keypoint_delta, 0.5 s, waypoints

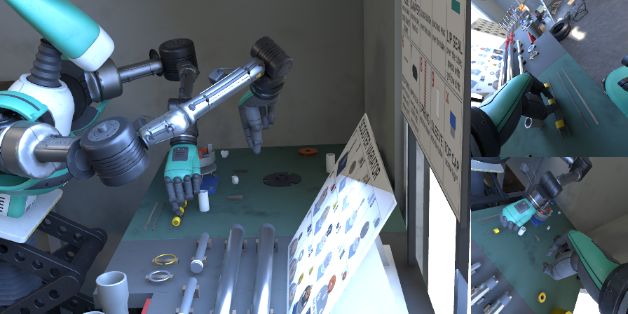R 5 453 1411, 0 100 0, -28 0 96, 7, tips 15 30 124, 15 62 125, 6 43 74, -10 40 66, -21 39 59. L -168 608 1480, 1 100 0, 9 0 100, 1, tips 15 -36 124, 16 -59 125, 7 -44 67, -10 -40 59, -21 -40 54. Base. Camera 626, -2 32 95, 100 7 0

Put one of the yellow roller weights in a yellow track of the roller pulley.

R500500500501500496499500504t500500500i500500500m500500500r500500500l500500499 L498452529514500481504499493t501490497i502510497m500500497r500499498l500499498 B500500500
